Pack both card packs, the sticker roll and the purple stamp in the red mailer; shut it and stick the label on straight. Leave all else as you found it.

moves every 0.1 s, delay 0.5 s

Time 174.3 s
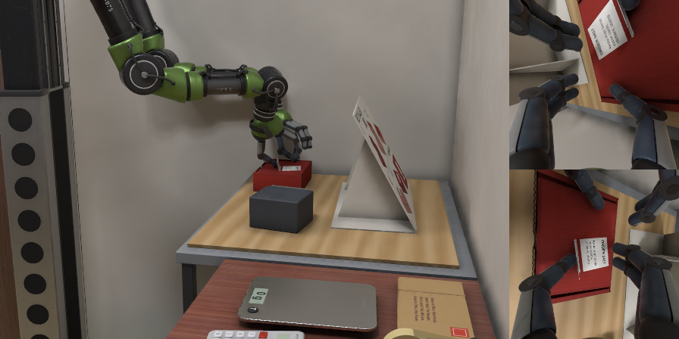C513 R525592678547583531588453493050t500466646i512533647m488533646e433528634 L537591696554568450450573546045t500532646i512469646m488470647e431530729

R495502500t500505500i500495500m500495500
R495502500t500505500i500495500m500495500 Lt500514500
R495502500t500505500i500495500m500495500
R496502501t500505500i500495500m500495500
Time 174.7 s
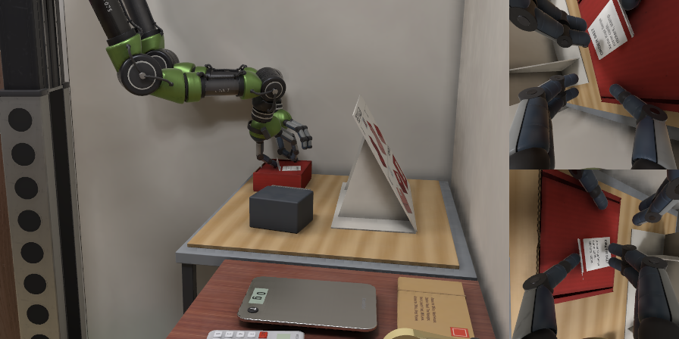C513 R523593678547583531588453493039t500472646i512528647m488528646e431529633 L537591696554568450450573546045t500532646i512469646m488470647e431530729

R495502501t500505500i500495500m500495500 Lt500514501
R495502501t500505500i500495500m500495500
R495502501t500505500i500495500m500495500 Lt500514502
R495502501t500505500i500495500m500495500
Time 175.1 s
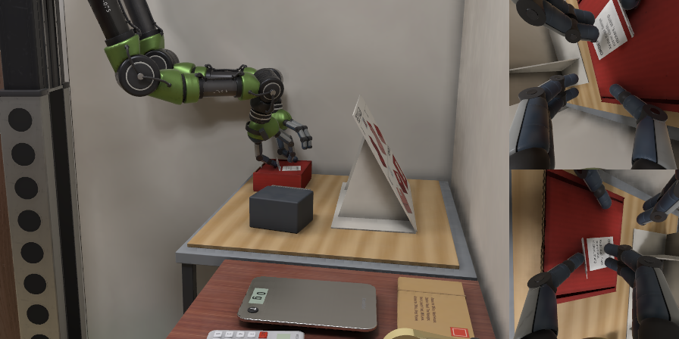C513 R522593678547583531588453493027t500477646i512522647m488522646e430529633 L537591696554568450450574546045t500532645i512469646m488470647e431530729

R496502501t500505500i500495500m500495500
R496502501t500505500i500495500m500495500
R496502500t500505500i500495500m500495500
R495502500t500505500i500495500m500495500
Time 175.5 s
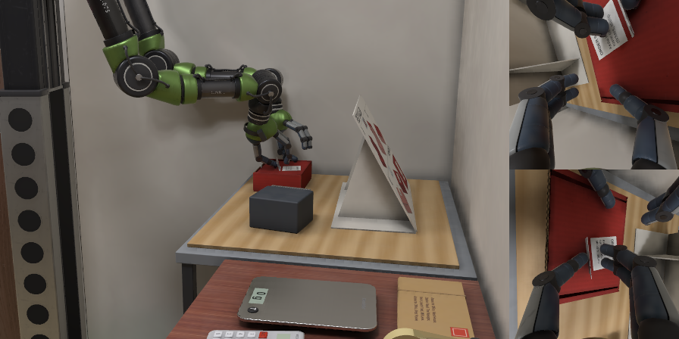C513 R521594679547583531588453493016t500483646i512516647m488516646e429530633 L537591696554568450450574546045t500532645i512469646m488470647e431530729

Rt500505500i500495500m500495500
Rt500501500i500499500m500499500
Rt500504498i500496498m500498499
Rt500508496i500494497m500495497 Lt500513502
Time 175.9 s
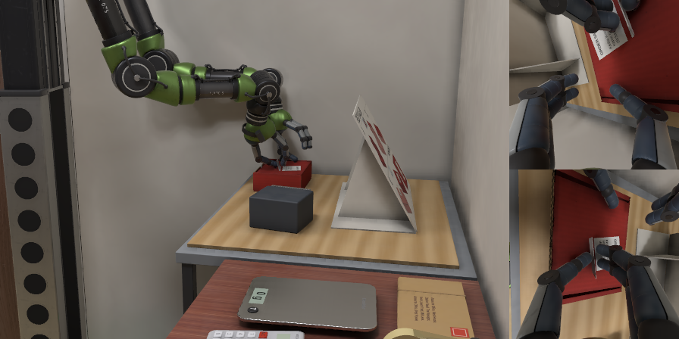C513 R520595679547583531588453493004t500489646i512511647m488511647e428530633 L537591696554568450450574546045t500532645i512469646m488470647e431530729

Rt500509495i500493497m500494497
hold
Rt500509496i500492497m500493498
Rm500493497
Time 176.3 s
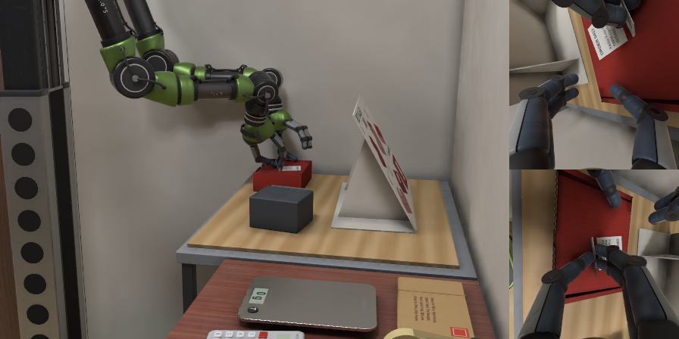C513 R519595679547583531588453493000t500492646i512508647m488508647e427530632 L537591696554568450450574546045t500532645i512469646m488470647e431530729

hold
hold
R499498500
R500496500
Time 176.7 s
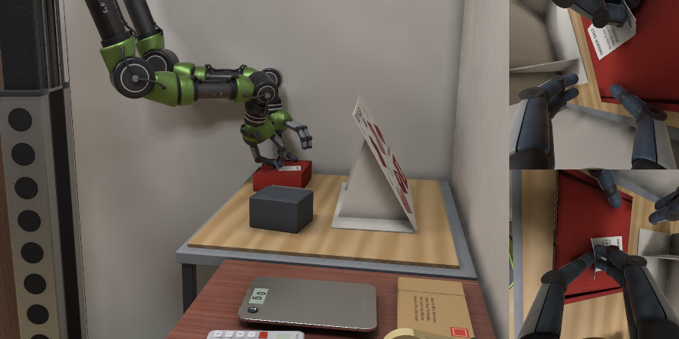C513 R519595679547583531588453493000t500493645i512507647m488507646e427530632 L537591696554568450450573546045t500531646i512469646m488470647e431530729

R500494500
R501493500
R501493500 Lt500514501
R502493500500500499500
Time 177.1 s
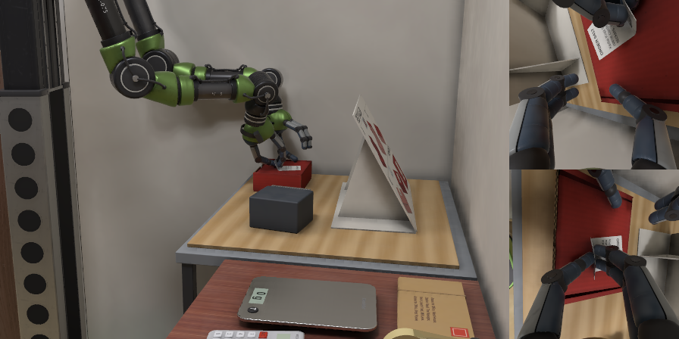C513 R519595679547583531588453493000t500493645i512507646m488506646e427530632 L537591696554568450450573546045t500531646i512469646m488470647e431530729

R502493500
R502493500500500498500
R502493500500500498500
R502493500500500497500
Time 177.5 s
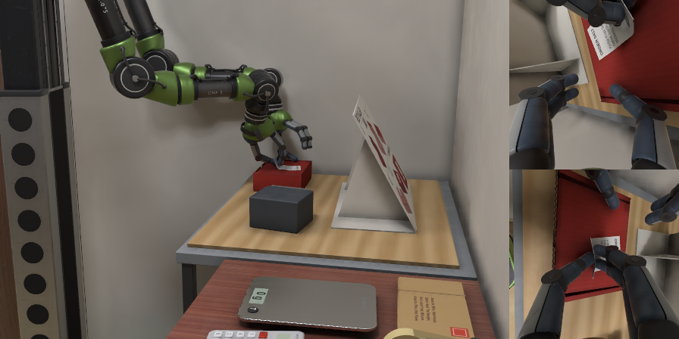C513 R519594679547583531588453493000t500493645i512506646m488506646e427530632 L537591696554568450450573546045t500531646i512469646m488470647e431530729

R503493500
R503494500499500497500
R503494500
R503494500499500497500
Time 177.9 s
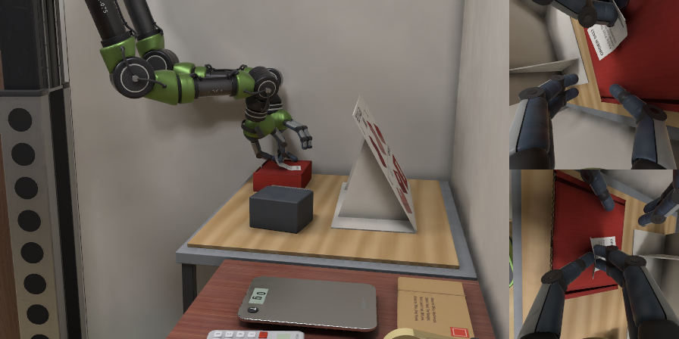C513 R520592679548582531587452493000t500493645i512506646m488506646e427530632 L537591696554568450450573546045t500531646i512469646m488470647e431530729

R502494500500500497500
R502494500
R502495499500500497500 Lt500515501
R503495499
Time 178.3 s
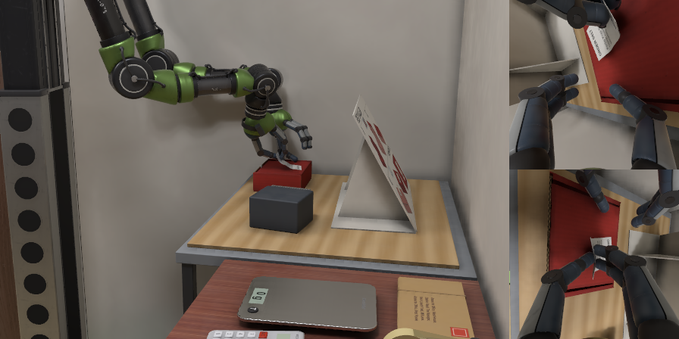C513 R521590679550581530586449494000t500493645i512506646m488506646e427530632 L537591696554568450450573546045t500531646i512469646m488470647e431530729

R503495499500500497500
R503495500
R502495500500500498500
hold
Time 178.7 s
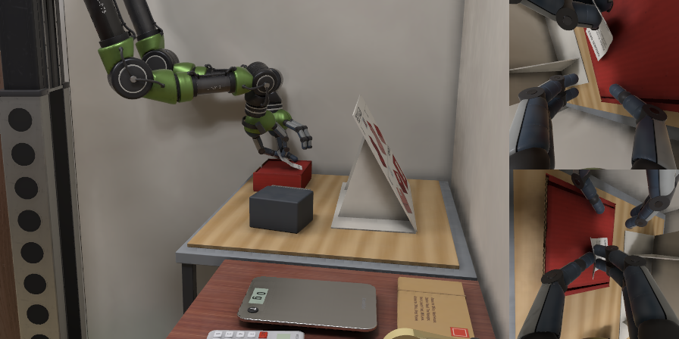C513 R521588679552580530585447494000t500493645i512506646m488506646e426531632 L537591696554568450450573546045t500531646i512469646m488470647e431530729

hold
hold
hold
R498496501500501499500
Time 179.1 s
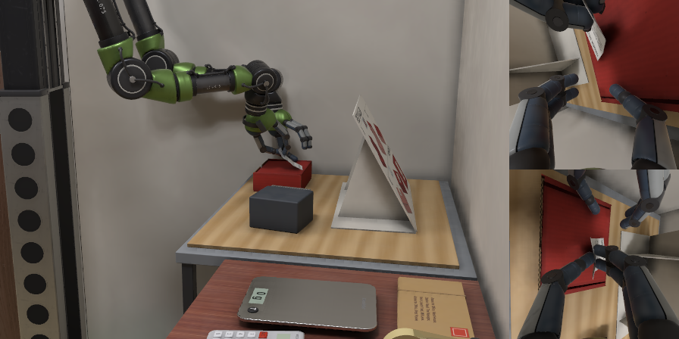C513 R522587678554578530583445494000t500493645i512506646m488506646e425531632 L537591696554568450450573546045t500532646i512469646m488470647e431530729

R497493501500502498500
R495493501499503496500
R495495501499504495500
R494498501499505494500
R495498501499506494500 Lt500514501
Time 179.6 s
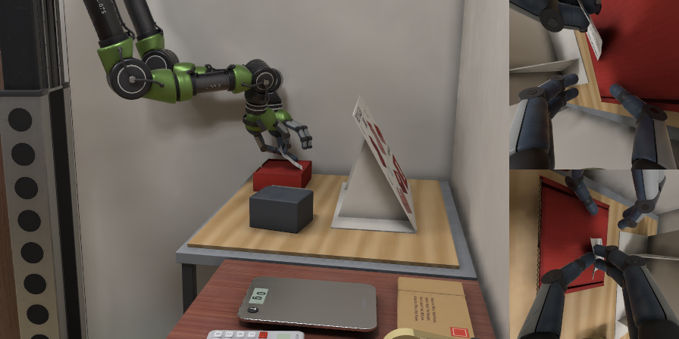C513 R523586678555578530583444494000t500493645i512506646m488506646e425531632 L537591696554568450450573546045t500532646i512469646m488470647e431530729

R494499501499506494500
R495499501499507494500
R495500501499506494500
R495500501499506494500
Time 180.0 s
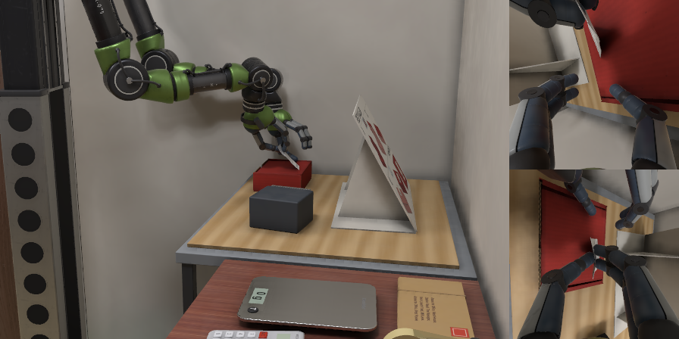C513 R522584678558577528581442492000t500493645i512506646m488506646e423532631 L537591696554568450450573546045t500532646i512469646m488470647e431530729

R495500501499506494500
R495500501500505494500
R496500500500504496500
hold
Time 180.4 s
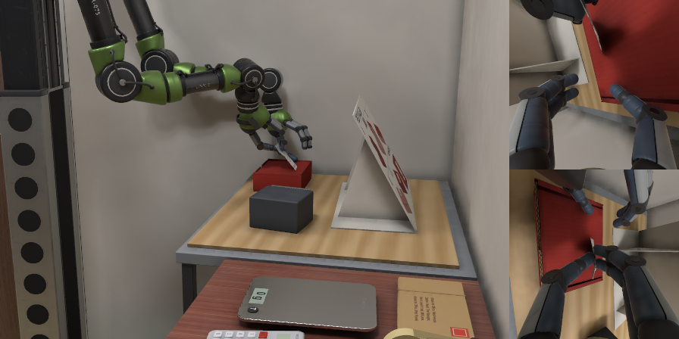C513 R521584679564573524576437488000t500493645i512506646m488506646e418533631 L537591696554568450450573546045t500532646i512469646m488470647e431530729

hold
hold
hold
R499505500500501500500
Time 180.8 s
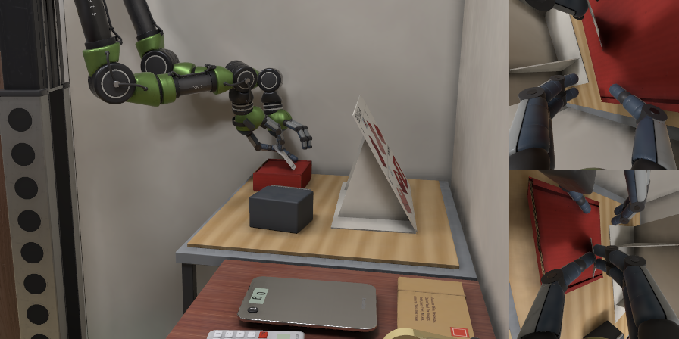C513 R519584679570569519572432484000t500493645i512506646m488506646e414533630 L537591696554568450450573546045t500532646i512469646m488470647e431530729

R499510500500503500500
R497515501
R496516501
R494517502
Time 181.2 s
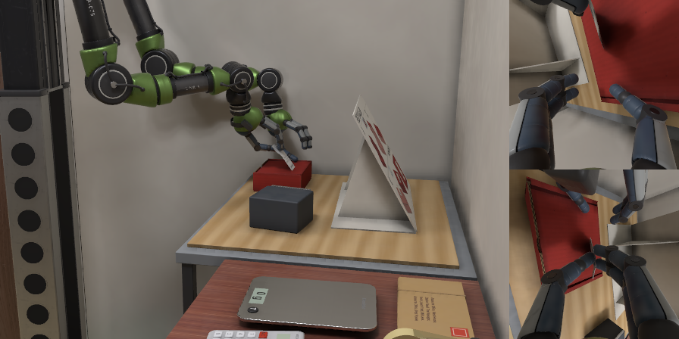C513 R519584679572568517570431482000t500493645i512506646m488506646e413534629 L537591696554568450450573546045t500532646i512469646m488470647e431530729

R493517502
R493516502
R493514502
R495510501
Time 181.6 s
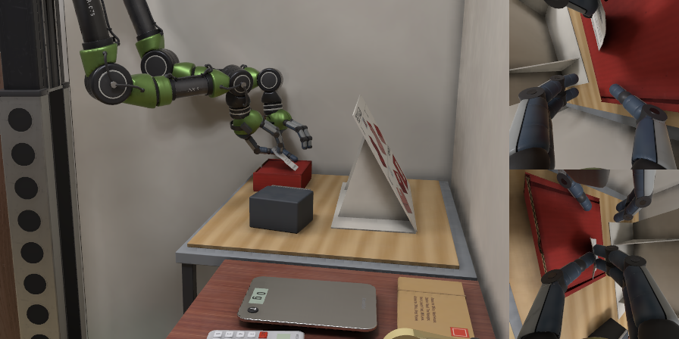C513 R519587679572568516569431481000t500493645i512506646m488506646e413534629 L537591696554568450450573546045t500532646i512469646m488470647e431530729

hold
hold
hold
hold
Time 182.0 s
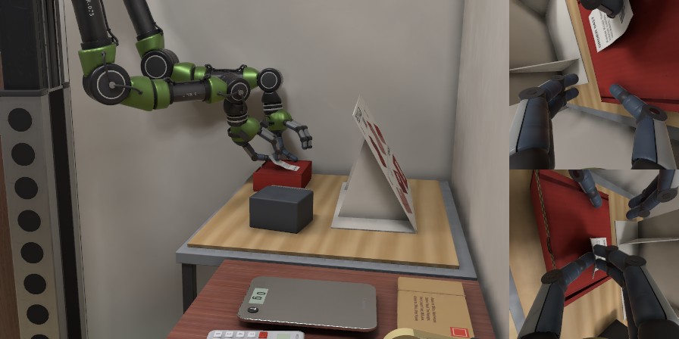C513 R517592679572568515569431480000t500493645i512506646m488506646e412534629 L537591696554568450450573546045t500532646i512469646m488470647e431530729

L497496500
L498488498499501502500
L498486490497506505500
L498488480493510509500t500509500
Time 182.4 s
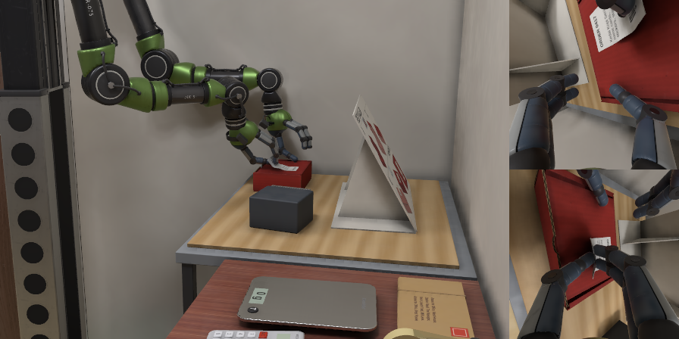C513 R516594679572568515569431480000t500493645i512506646m488506646e411534629 L537591696554568450450573546045t500532646i512469646m488470647e431530729

L499491470491514512500t500503499
L499494463489516514500t500492499
L498497460490516514500t500488499
L497500461491514512500t500489500
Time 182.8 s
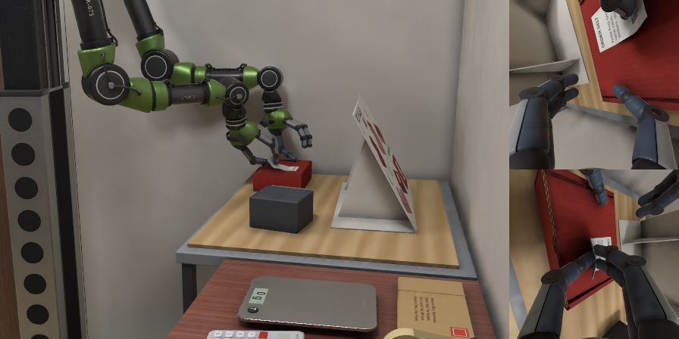C513 R516594679572568515569431480000t500493645i512506646m488506646e411534629 L537589696553568450450573546052t500539646i512469646m488470647e431530729

L497504470493510509500
L497508481496507506500t500497500
L497510491
L498511496
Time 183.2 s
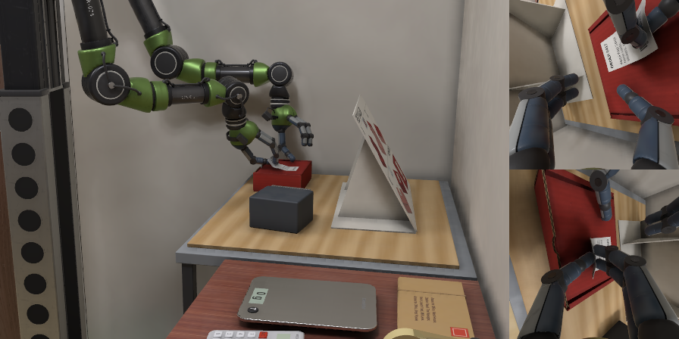C513 R516594680572568515569431480000t500493645i512506646m488506646e411534629 L536587687537569438447571547054t500541646i512469646m488470647e438527727

L499510499
L499508499
L499505500
L499504500
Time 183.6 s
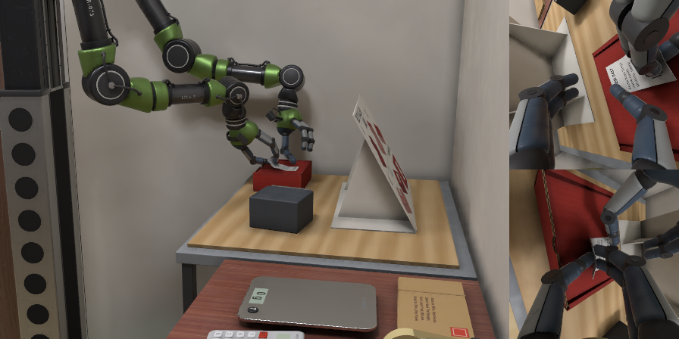C513 R516594680572568515569431480000t500493645i512506646m488506646e411534629 L535589678523567430446569548045t500532646i512469646m488470647e448522724

Lt500504501
Lt500505501
Lt500506501
Lt500507501
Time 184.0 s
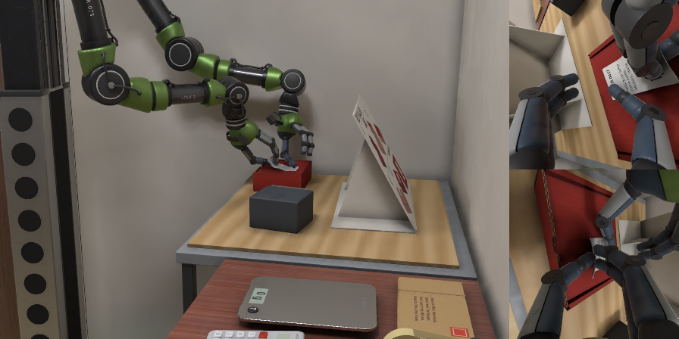C513 R516594680572568515569431480000t500493645i512506646m488506646e411534629 L535591678522567429446569548042t500529645i512469646m488470647e450521724

Rt500506498i500495498m500495498 Lt500508501
R500499500t500502499i500498499m500498499 Lt500508502
R501498500t500499500i500501500m500501500 Lt500509502
R502497499t500498500i500502500m500502500 Lt500509502
R503496499t500496500i500504500m500504500 Lt500510502
R504496499t500495500i500505500m500505500
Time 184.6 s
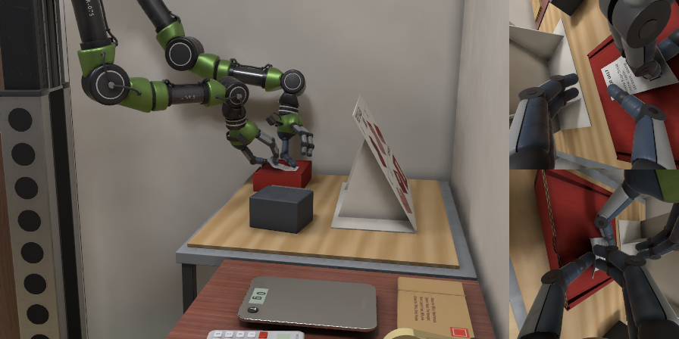C513 R516594680572568515569431480000t500493645i512506646m488506646e411534629 L535592678522567429446569548041t500528645i512469646m488470647e450520724

R504496499t500486500i500512500m500512500 Lt500511502
R503496499t500481499i500514500m500514500
R503496499t500482499 Lt500511502
R503496500t500486499 Lt500512502
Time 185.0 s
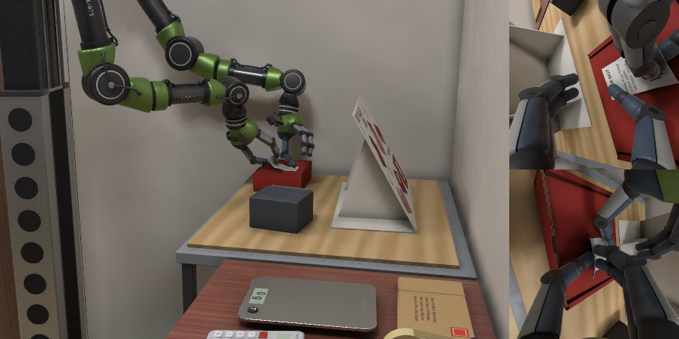C513 R516594679572568515569431480000t500492645i512507647m488507646e412534629 L535591678522567429446569548042t500529645i512469646m488470647e450520724

R502496500t500492500
hold
Rt500500501 Lt500512501
Rt500502501 Lt500513501
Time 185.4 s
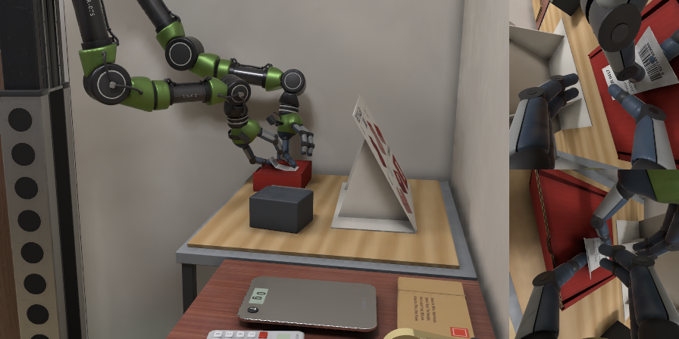C513 R517592679572568515569431480020t500480645i512517646m488517646e412534629 L535591677522567429446569548043t500529645i512469646m488470647e450520724

Rt500503501
Rt500504500
Rt500505500 Lt500513501
Rt500505500
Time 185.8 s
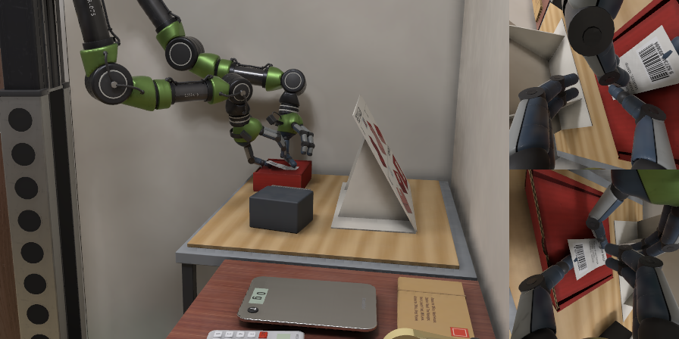C513 R519591679572568515569431480039t500467645i512524647m488524646e413534629 L535591677522567429446569548043t500530645i512469646m488470647e450520724

Rt500504500 Lt500514501
Rt500503500
hold
R497500500
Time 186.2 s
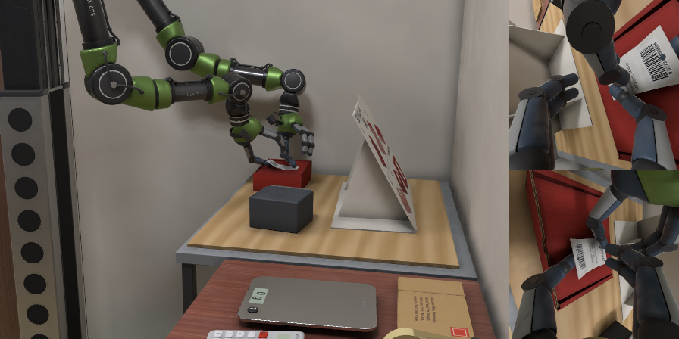C513 R518591679572568515569431480037t500470646i512524647m488524646e413534629 L535591677522567429446569548044t500530645i512469646m488470647e450520724

R495501501
R492501501 Lt500514502
R492501501
R491500500
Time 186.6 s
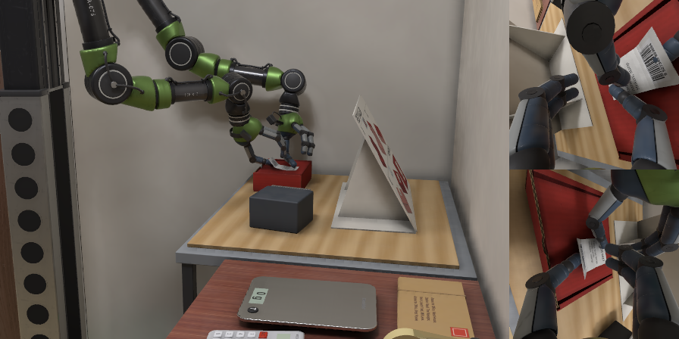C513 R518591679572568515569431480032t500475645i512524647m488524646e413534629 L535591677522567429446569548044t500531645i512469646m488470647e450520724

R490499500 Lt500514502
R489498500t500499500 Lt500515502
R500500500500500500500 L499499500500500500500
Rt500498500
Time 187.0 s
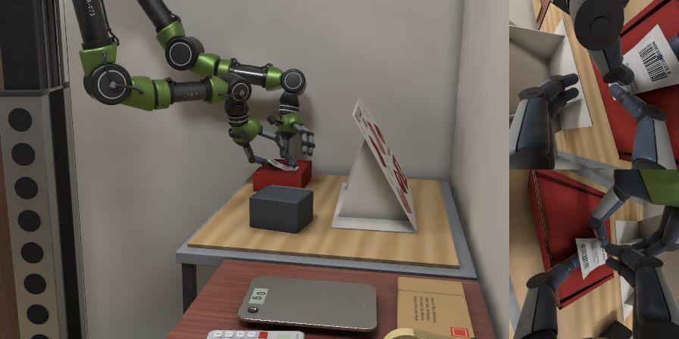C513 R517591679572568515569431480031t500476645i512524647m488524646e412534629 L535591677522567429446569548044t500531645i512469646m488470647e450520724

Lt500514501
Rt500498499
Lt500510500
Lt500509500
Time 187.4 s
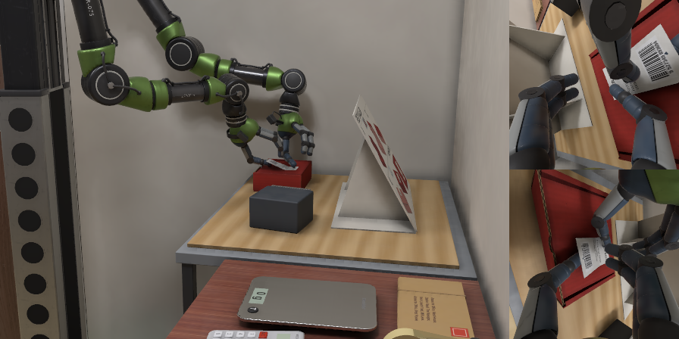C513 R516592679572567515569430480030t500477646i512524647m488524646e411534628 L535591677521567429445568548044t500531645i512469646m488470647e450520724

Lt500508500
R501500500
R502501499t500501500 Lt500507500
R503501499499500500500t500501501 Lt500506500
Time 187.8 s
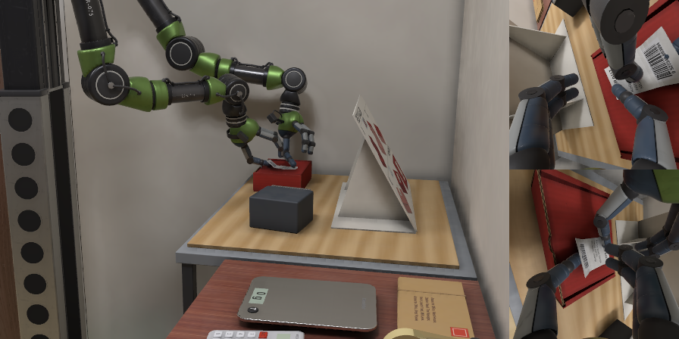C513 R517592679572567515569430480032t500475646i512524647m488524646e411534629 L536590677521567429445569548048t500535647i512469646m488470647e451520724

R503501499
Lt500505501
hold
Lt500504501
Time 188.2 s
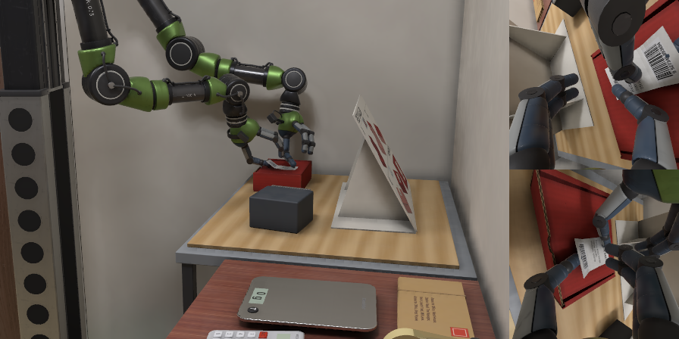C513 R517592679572567515569430480033t500474645i512524647m488524646e411534629 L536590677521567429445569548048t500535646i512469646m488470647e450520724

hold
Lt500504500
Rt500498501 Lt500503500
hold
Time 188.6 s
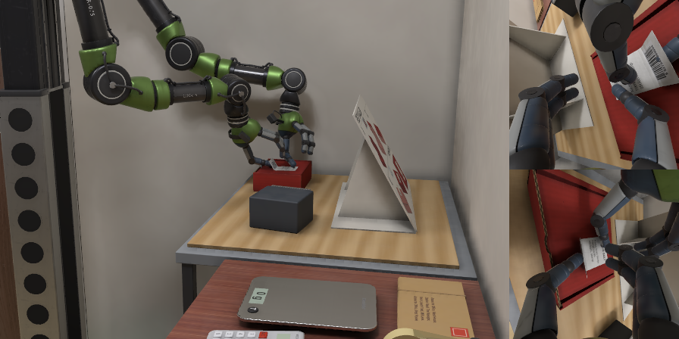C513 R518592679572568515569430481031t500476645i512524647m488524646e412534629 L535590677522567429445569548048t500535646i512469646m488470647e450520724

R499500501t500497501
R499500502 Lt500503500
Lt500502501
Rt500498500
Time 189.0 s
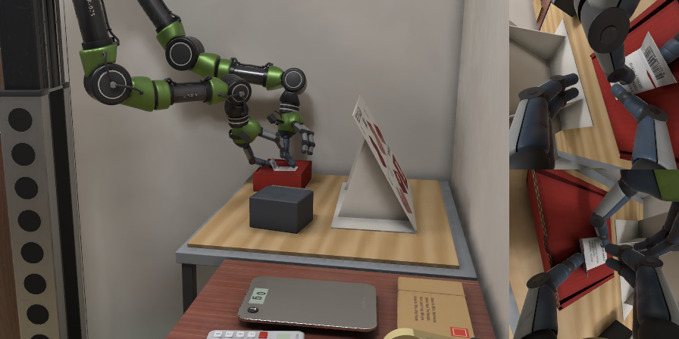C513 R518592679572568515569430481030t500476645i512524647m488524646e412534629 L535590677521567429445569548047t500534646i512469646m488470647e450520724

Rt500498500 L498501499500502500500
L497502498500504499500t500502500
L497502496500505499500t500502500
L496502496500505499500
